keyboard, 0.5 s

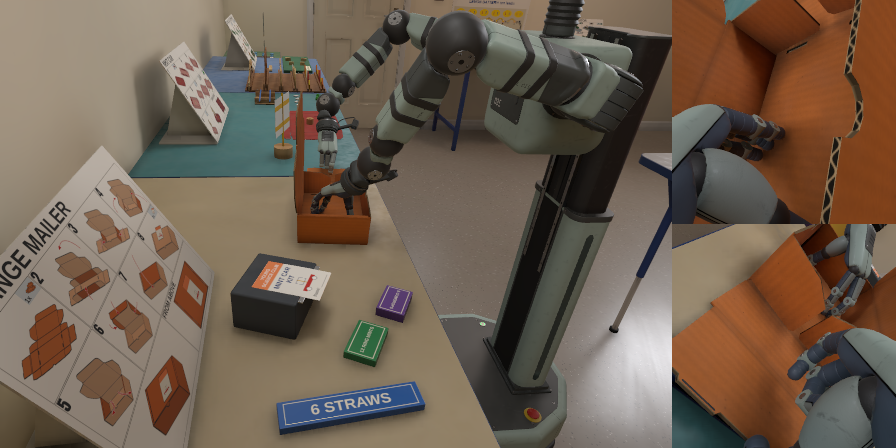R 6 500 1166, 1 99 -11, 1 -11 -99, 33, tips 14 7 92, 13 68 92, 5 36 62, -8 34 55. L 21 506 912, -4 100 1, 76 3 -65, 81, tips 12 12 103, 18 -89 104, 3 -91 104, -11 -90 102. Base. Camera 1318, 2 50 87, 100 -4 0

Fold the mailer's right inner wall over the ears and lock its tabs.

R> d1 r30 s19 x18 thumb -1 3 -2 L> x7 thumb 2 -1 0 middle 0 1 1
